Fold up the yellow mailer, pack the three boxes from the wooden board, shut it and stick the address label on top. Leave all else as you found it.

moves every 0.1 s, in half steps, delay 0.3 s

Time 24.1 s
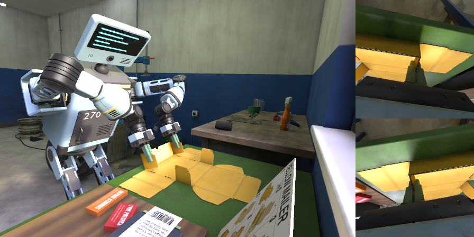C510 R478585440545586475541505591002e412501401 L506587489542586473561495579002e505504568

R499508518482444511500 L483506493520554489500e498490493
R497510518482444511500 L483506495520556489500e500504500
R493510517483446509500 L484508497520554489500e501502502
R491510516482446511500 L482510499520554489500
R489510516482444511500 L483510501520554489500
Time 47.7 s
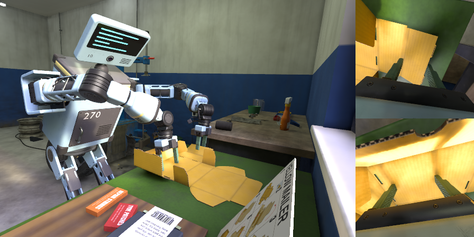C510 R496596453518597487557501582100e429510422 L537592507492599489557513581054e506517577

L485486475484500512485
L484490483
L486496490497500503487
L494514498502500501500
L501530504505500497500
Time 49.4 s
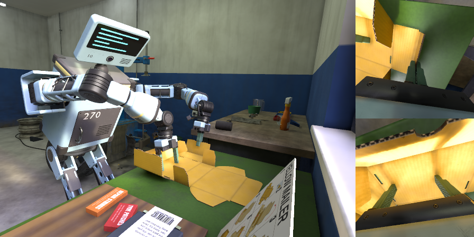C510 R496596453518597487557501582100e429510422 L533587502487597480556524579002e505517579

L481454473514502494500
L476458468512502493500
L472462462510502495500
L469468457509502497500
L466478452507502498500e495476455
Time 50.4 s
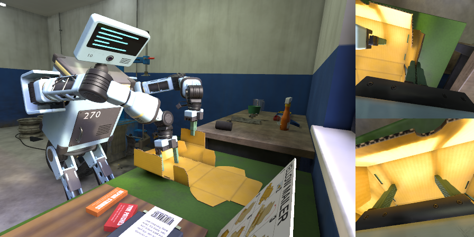C510 R496596453518597487557501582100e429510422 L523568488503600504558495581002e504501560

L541544558475500522500
L535534550473500521528
R498526499 L526474531481500513500
R498522499 L515426513e491470522
L506436502
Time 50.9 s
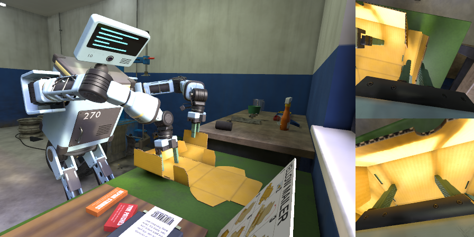C510 R496596453518597487557501582100e429510422 L527573495493599492558511581028e505506568

hold
hold
hold
L502502499
hold
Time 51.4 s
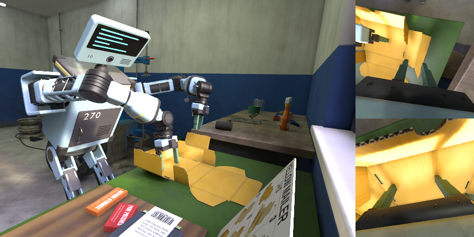C510 R496596453518598487557501582100e429510421 L530563498490598486557517580034e504504575

L505504497
hold
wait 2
L507502490499486502500
L511502478501472502500
L512500466503458503500
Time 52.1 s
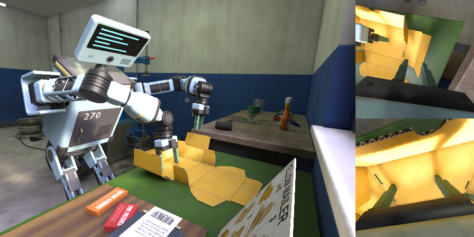C510 R496596453518598487557501582100e429510421 L530563498490599486557517580034e504504575

L513500458503448505511
L516500455503442505500
L518502455505440506521
L516504453505440506500
L516510455505440506515e496496449
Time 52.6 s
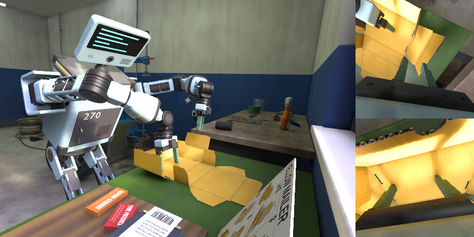C510 R496596453518598487557501582100e429510421 L532562491491598485531517593038e504503569

L518518460503442503500e495496453
L519526464503442503515
L518534468503440505500
L517534470503440505515
L517538472505442506500
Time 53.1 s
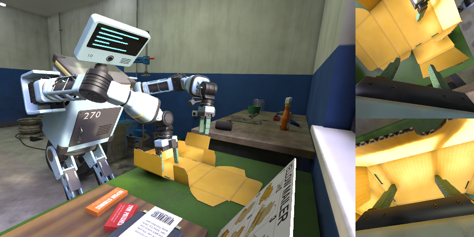C510 R496596453518598487557501582100e429510422 L536564480495599485476514596074e504502555

L516538474505444506508
L513530477503454503500
L511522484502466501500
L507512492500482500500
L503506497
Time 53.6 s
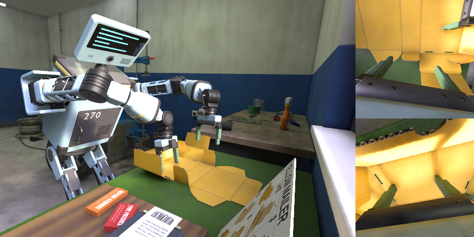C510 R496596453518598487557501582100e429510422 L540573472498599487429508570110e502507544

hold
hold
L502526499
L502550499
L500564500
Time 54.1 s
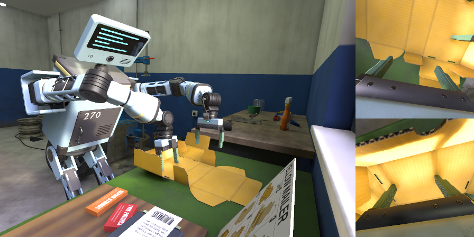C510 R496596453518598487557501582100e429510422 L541576470500599487419507558110e502509541

L500558500500498500500e500520492
L493554504e501516502
L487544509e505512512
L486524511
L491494510
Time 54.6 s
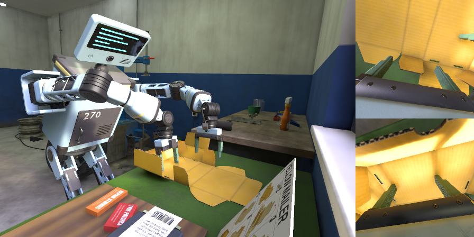C510 R496596453518598487557501582100e429510422 L541588470500599488418507557110e502514540

L486474511501500502500
L481466513505500506500
L474466517506500508500
R498520499502502501500 L469468520506500508500
L465470525505500510500
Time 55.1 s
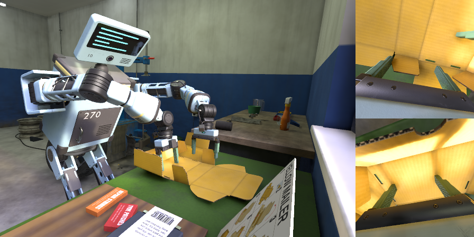C510 R496596453518598487557501582100e429510422 L537589473500599488418507557110e503513544

L463474525509500513500
L463480526512500516500
L460484528513502519500
L458492529511502518500
L456500529510502515500
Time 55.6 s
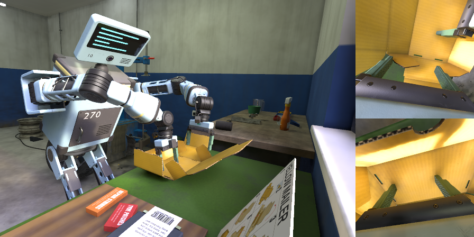C510 R496596453518598487557500582100e429510422 L529580478492599493418497557110e504507549

L460510528507506511500e502494515
L469518526505510506500
L480520517500508500500
R501518498 L494520507497502495500
R501498498 L501518498497498495500
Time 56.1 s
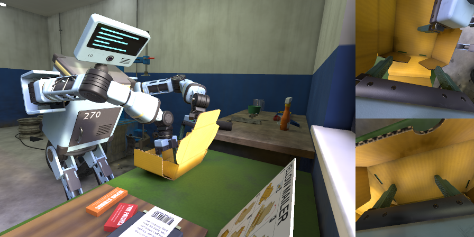C510 R496596453518598487557501582100e429510422 L519578485482598499420486559110e504504554

R501470498 L504516493500496500489
R503428497501502498497 L507518492501496502500
R501400498501500498480 L505516491502496501487
R500390500 L501518496
R501390498500500500479e478436498
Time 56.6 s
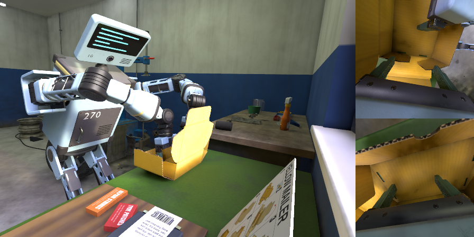C510 R496592453517598487558500582100e429509421 L519579485487599496420492559098e504503558

R494398484498500499500
R485410466499500498479
R468452438
R455490413498500499479
R448512401498500499500
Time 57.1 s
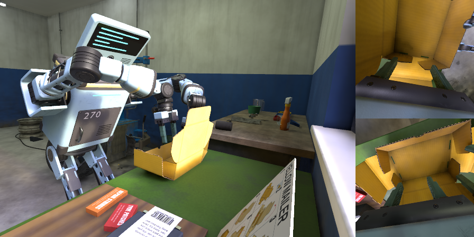C510 R495563451519597487557500582055e423493419 L520580484489599495419494558087e504503556

R450516402499500498479e432496434
R449518404
R450516408498500499487
R458512423
R470510445
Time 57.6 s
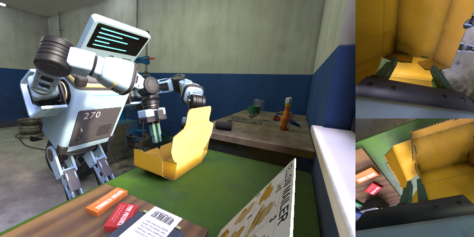C510 R482561428522597486557499582010e407489402 L520580484489599495419494558087e504503556

R488506471
hold
hold
hold
hold
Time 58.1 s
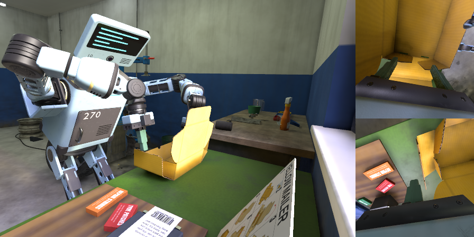C510 R473564413522596485557499582000e394491391 L520580484489599495419494558087e504503556

hold
R502502499
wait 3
R502544501506498495500
R503586503511494491500e496544480
R507600511514494489500e505550485
R515582519516494488514
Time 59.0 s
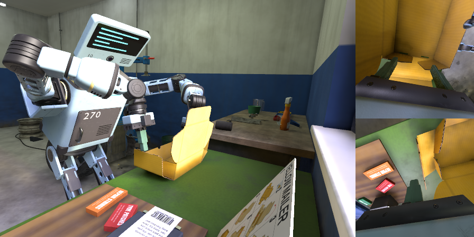C510 R473564413522596485557500582000e394491392 L520580484489599495419494558087e504503556

R516544524520492487500 L499516504499498502500
R515504519524492484515 L498518506499496498493
R512488516519494485500 L499520504497496495500
R509490513514496489506 L500520500495498494491
R509490513511496493500 L500524500497500495500
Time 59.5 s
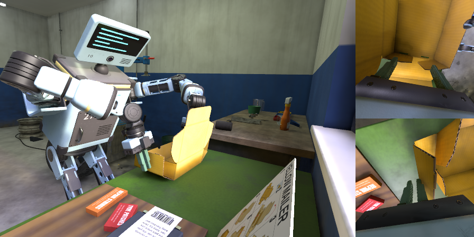C510 R476583416531595500552483584014e394503387 L520580484489599494419494558087e504503557

R509490511511496493500 L499528502499500496496
R505494506507498496500 L497534503
R504500501 L497538503
hold
L496538505
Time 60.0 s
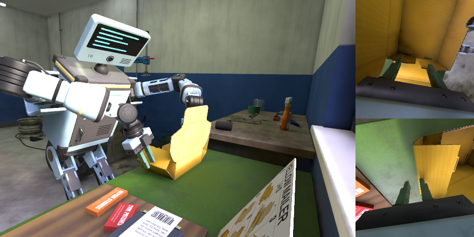C510 R478580420541590514545467583026e389507384 L520581484495599490417501556066e504503559

hold
hold
R510500509511494493515
R517496520520490487529
R520498525525490485500
